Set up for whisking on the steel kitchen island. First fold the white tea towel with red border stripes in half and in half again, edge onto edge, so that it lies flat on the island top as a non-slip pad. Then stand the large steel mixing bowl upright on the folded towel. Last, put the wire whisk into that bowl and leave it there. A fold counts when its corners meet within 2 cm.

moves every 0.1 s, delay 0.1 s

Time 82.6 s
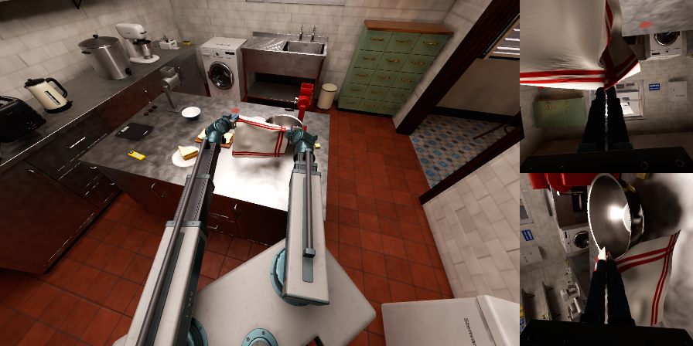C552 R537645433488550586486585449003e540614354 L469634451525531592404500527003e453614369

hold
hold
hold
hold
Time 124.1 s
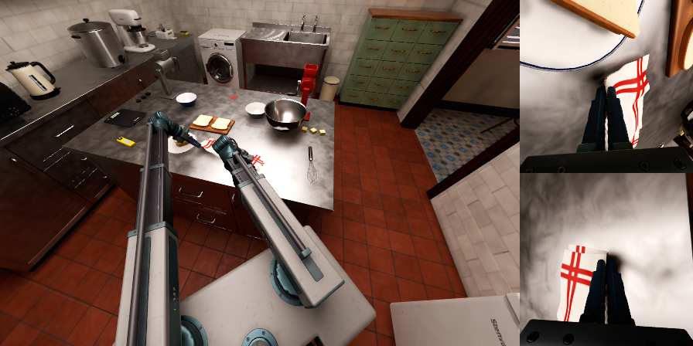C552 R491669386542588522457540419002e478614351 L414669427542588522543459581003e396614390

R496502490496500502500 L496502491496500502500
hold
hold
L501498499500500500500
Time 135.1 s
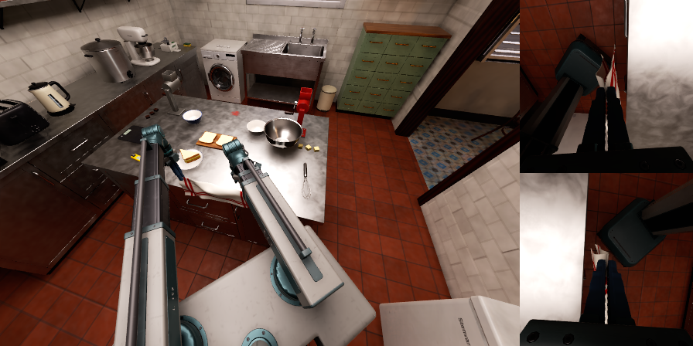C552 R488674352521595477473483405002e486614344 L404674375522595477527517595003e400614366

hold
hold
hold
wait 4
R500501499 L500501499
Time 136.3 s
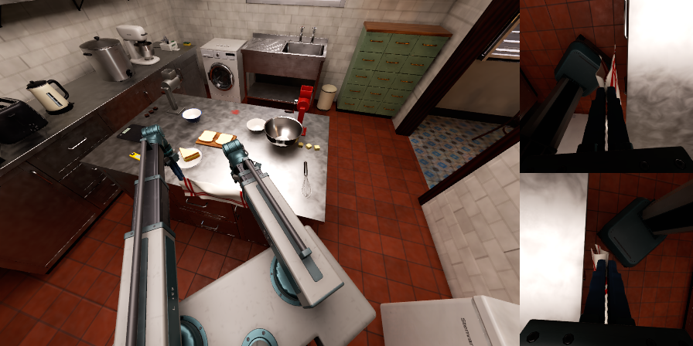C552 R488674352521595477473483405002e486614344 L404674375521595477526517595003e400614366

R501527499e502523498 L500527499e502523498
R500526499e501522499 L501526499e501522499
R500526499e500522500 L501526499e501522500
R500526499e501522500 L500526499e500522500
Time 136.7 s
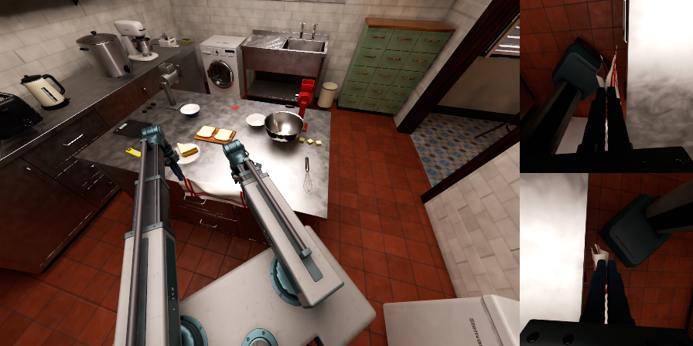C552 R488674352520595478473484405002e487614344 L404674375521595478526517595003e400614366

R500526499e501522500 L500526499e500522500
R500526499e500522501 L500525499e499522500
R500526499e500522501 L500525499e499522501
R501526499e500522501 L500525499e500522500
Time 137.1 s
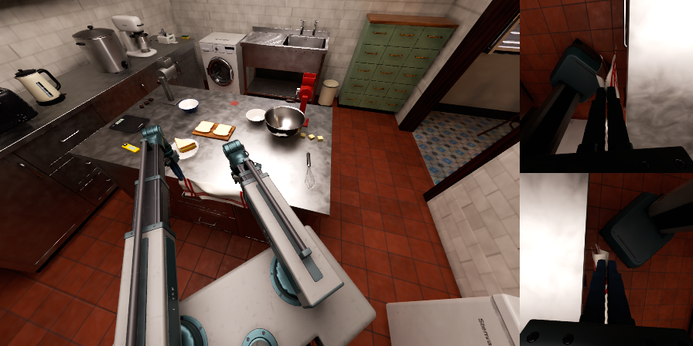C552 R488674352520595478473484405002e487614344 L404674375521595478526517595003e400614366

R501524499e500522502 L500523499e499522501
R500518499e498521504 L500518500e498521503
R500510500e498513504 L500510500e498513503
L501502499
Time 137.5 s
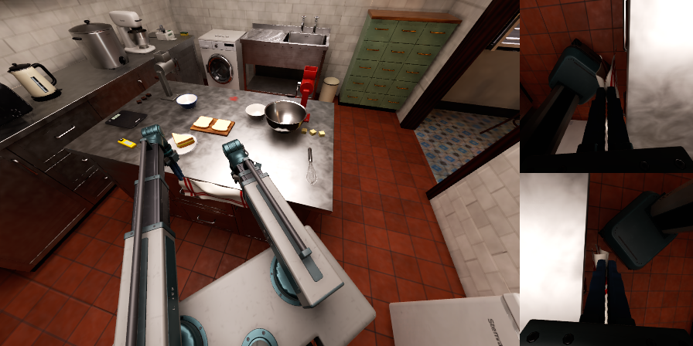C552 R488674352521595477473483405002e486614344 L404674376522595477527517595003e400614367

hold
hold
hold
R500499499
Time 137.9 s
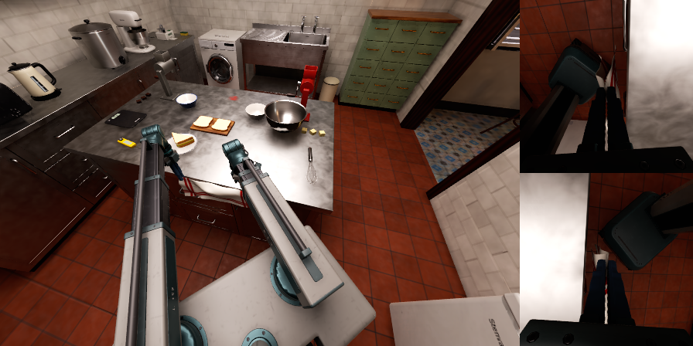C552 R488674352521595477473483405002e486614344 L404674376521595477527517595003e400614366

hold
R502499503499499500500 L502498504
R506498511 L505498512
R511498520499500501500 L510498520499500500500
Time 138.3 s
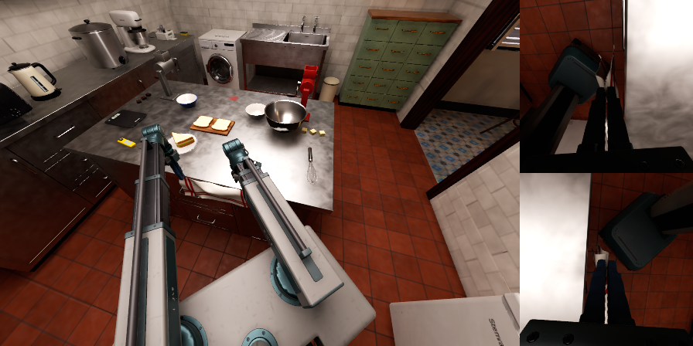C552 R490673356521595476474482405002e487614347 L405674379522595477527517595003e400614369

R514499525499500501500 L514498525
R515499528 L516499528499500501500
R515498529499500500500 L515499529
R516498529 L515498529499499500500
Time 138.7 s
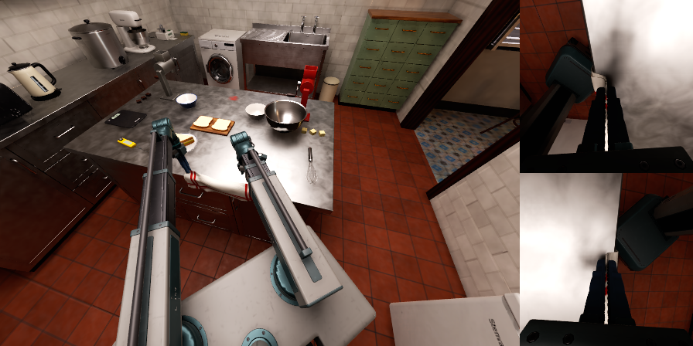C552 R496673368520594474474480406002e491614359 L411673392521595475526519595003e406614381

R516498529 L516498529
R515498529500499500500 L516498528
R515498529 L515498528500500500500
R516498529 L515498529499500500500
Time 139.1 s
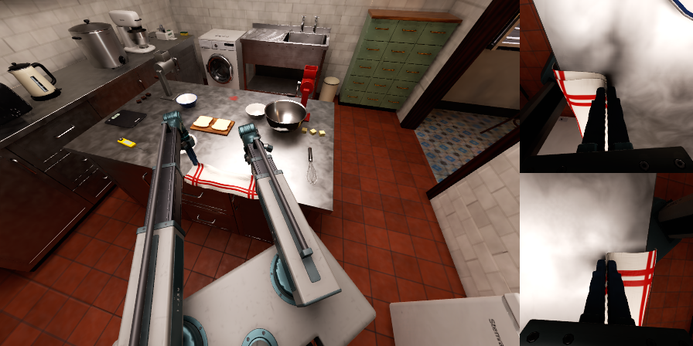C552 R502673379520594474475479406002e496614372 L417673403521594474526520595003e411614394

R515498529499500500500 L516498529
R515498528 L515498528499500500500
R515498528 L515498528
R513498524500500500500 L514498525499500500500
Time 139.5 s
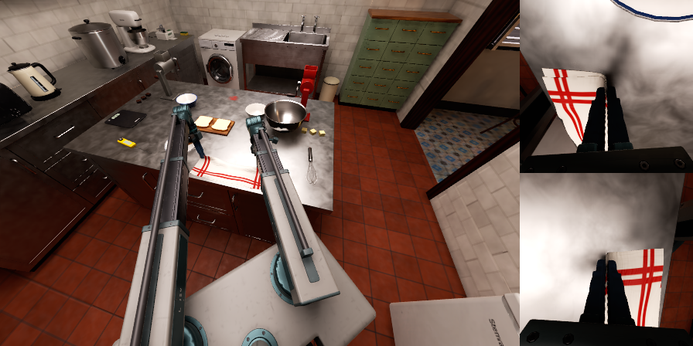C552 R509673393520594472475478406002e501614385 L425673417521594472526522594003e416614408

R510498519 L510498518
R506498511 L505498510
L502498503
hold
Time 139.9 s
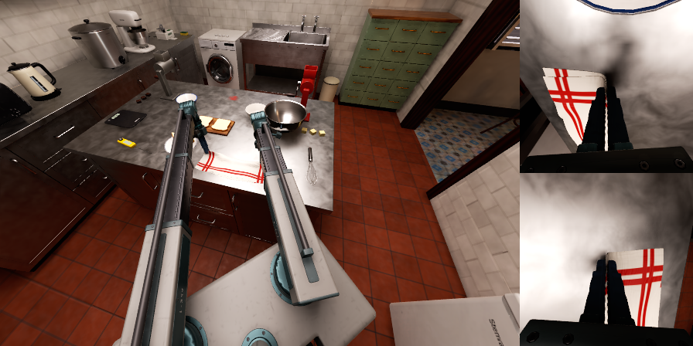C552 R511673398520594472474477406002e503614390 L427673421521594472526522594003e419614414

R500498499500500500500
R500498499 L500498499
R500496499 L500496499
R500491499e500493501 L500491499e501493501
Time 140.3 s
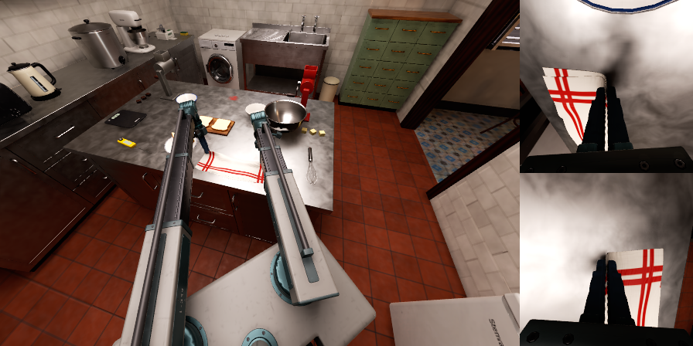C552 R511673398520594472475477406002e504614391 L427673421521594472526522594003e419614414

R500484499e500486501 L500484499e501486501
R500477498e499481502 L500477499e500481502
R500471498e498478504 L500471499e499478504
R500469499e498478505 L500469499e498478504
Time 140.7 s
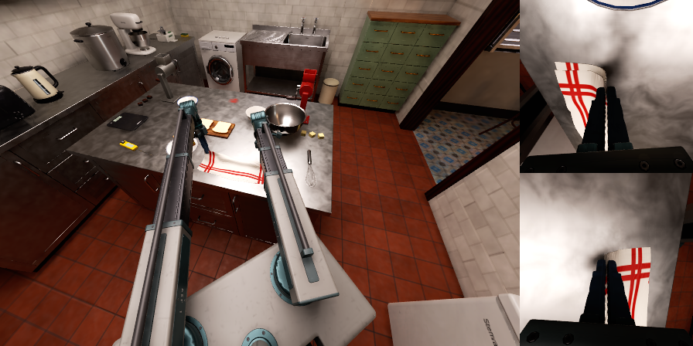C552 R512673398520594471474477406002e503614391 L427673421521594472526523594003e419614414

R499470499e498478504 L499470499e499478503
R499470499e499478503 L499470498e499478502
R500470499e499478502 L500470498e500478502
R500471499e500478502 L500471499e500478502
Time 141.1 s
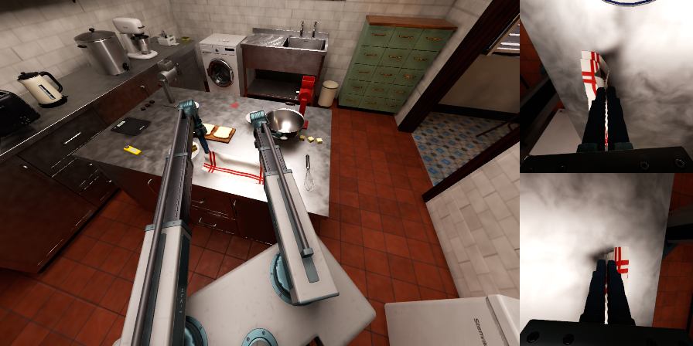C552 R511673398521593471474476406002e503614391 L427673421522593471526523594003e418614414

R500471498e500478502 L500471499e500478502
R500471498e500478501 L500471499e500478502
R500472499e500478501 L500472498e501478501
R500475499e501478500 L500475499e502478499
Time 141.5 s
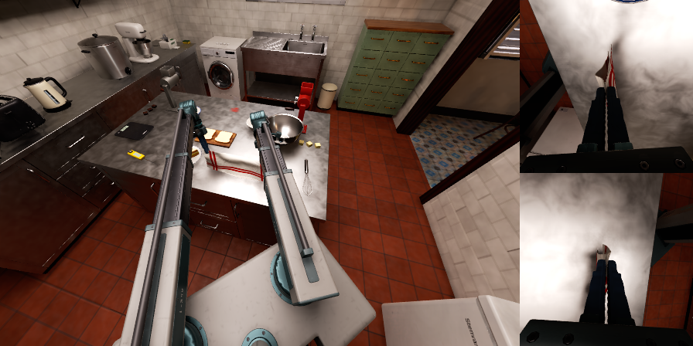C552 R512673398521593471474476406002e503614391 L427673421521593471526523594003e419614414

R500482499e501483499 L500482499e502483499
R500491499
hold
L499499499
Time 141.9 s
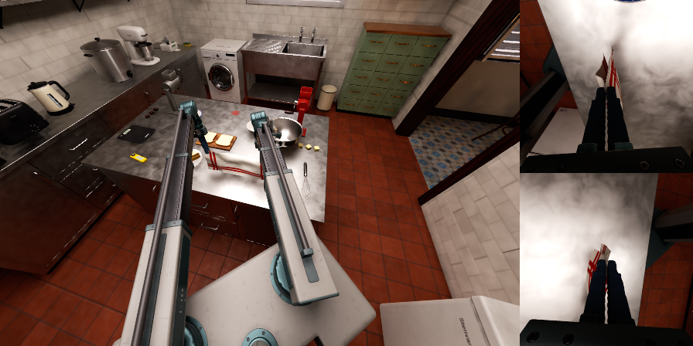C552 R512673398520594472474477406002e504614390 L427673421521594472526522594003e419614414

hold
hold
hold
hold
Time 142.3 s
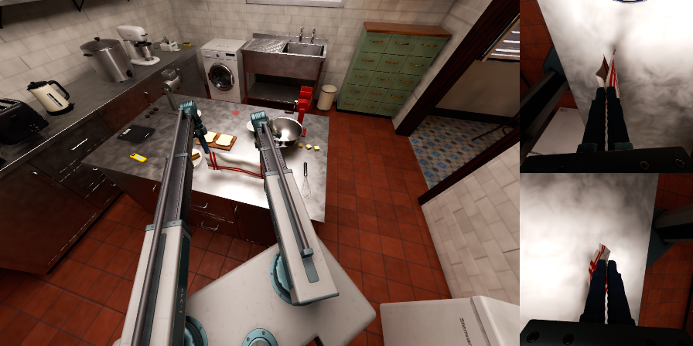C552 R512673398520594472474477406002e504614391 L427673421521594472526522594003e419614414

R499497498 L500499498504500500500
R499497497 L500501498508500499500
L500502497511500498500
R500498497499500500500 L500502497514500496500
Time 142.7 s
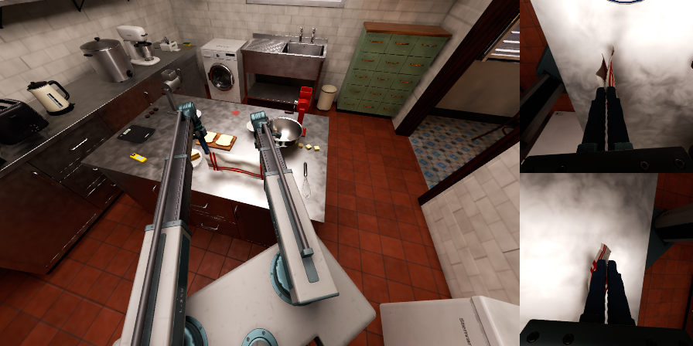C552 R511673397520594472474477406002e503614390 L427674421522596481526513596003e418614407

L500500497515500496500
R499498498 L499498497515500496500
R499498497 L499496497515500496500
L499494497515500496500
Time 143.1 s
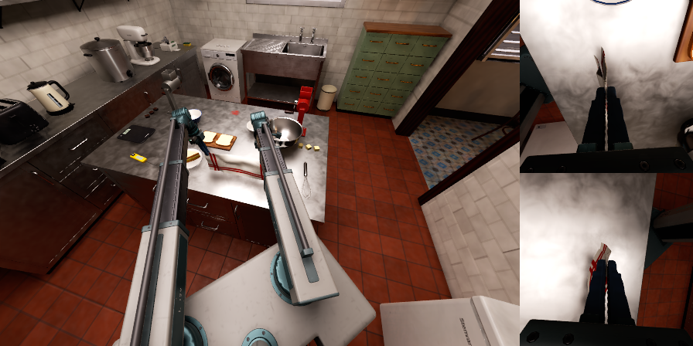C552 R511673397520594471474476406002e503614390 L427674420528596503526490596003e415614394

R500497498499500500500 L499493498512500497500
R500497498 L499494498509500498500
L500496499
L500498499502500499500
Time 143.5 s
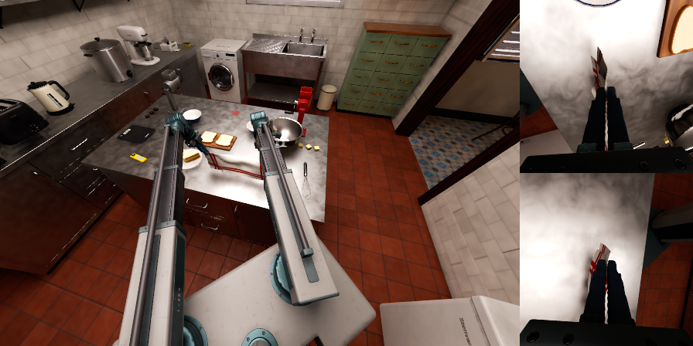C552 R511673396520593470474475406002e503614390 L426673420531594515526476594003e414614385

hold
hold
hold
hold
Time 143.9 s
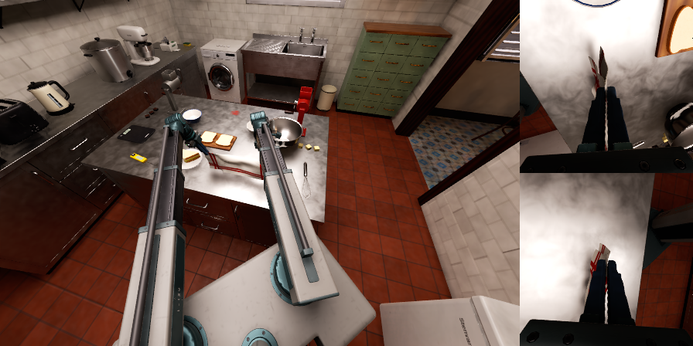C552 R511673396520593470474475406002e503614390 L426673420531594516526476593003e413614385

hold
hold
hold
hold
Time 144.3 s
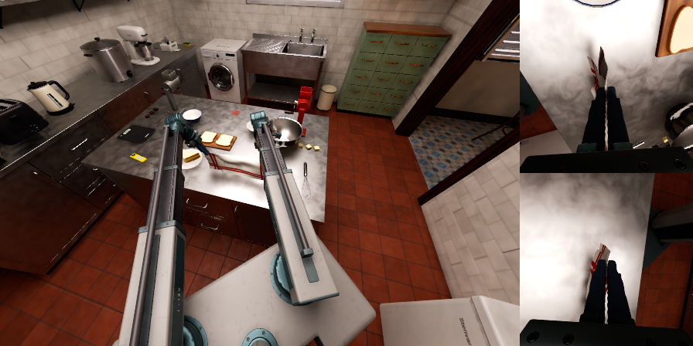C552 R511673396520593470474475406002e503614390 L426673420531594516526476594003e413614385

hold
hold
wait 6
R500501499505501499500 L500499499498500500500
R500503499510501498500 L501500499496500500500
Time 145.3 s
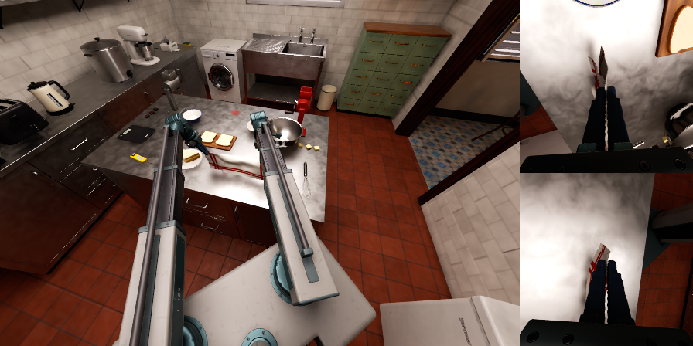C552 R511673397520594472474478406002e503614389 L426673420531594514526477594003e413614386

R500503498511500497500 L501500499495500500500
R499501499509500498500 L500500498496500501500
R499500499506500499500
R500499499 L500498499499500500500
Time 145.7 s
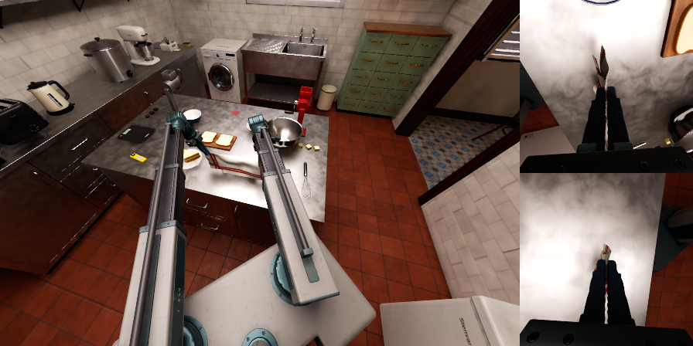C552 R511674397523596484473490404002e502614381 L427674420530595509526482595003e414614389

L500498499
hold
hold
hold
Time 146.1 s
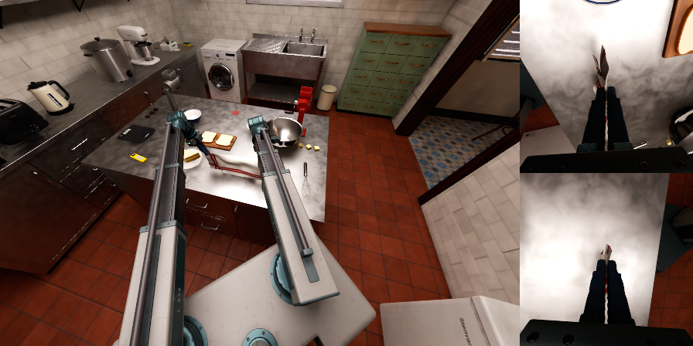C552 R511674396523596485473491404002e502614381 L427674420531595509526483595003e414614390

hold
hold
hold
hold
hold
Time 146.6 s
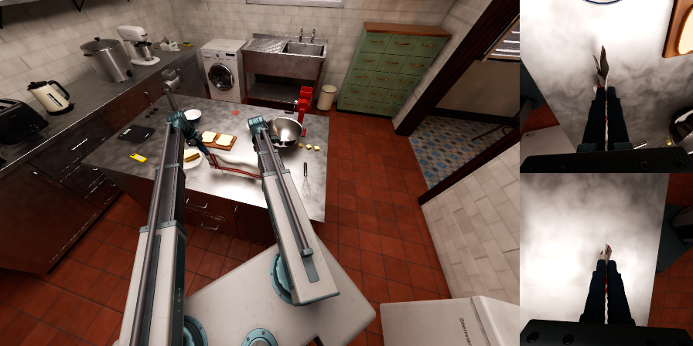C552 R511674396523596485473491404002e502614381 L427674420531595509526483595003e414614390

hold
R500503499e499505501 L500503499e500505500
R500511499e499513501 L500511499e500513500
R500520499e500519500 L500520499e501519500
R500524499e501522499 L500524499e502522501
R500525499e501522499 L500525499e502522501
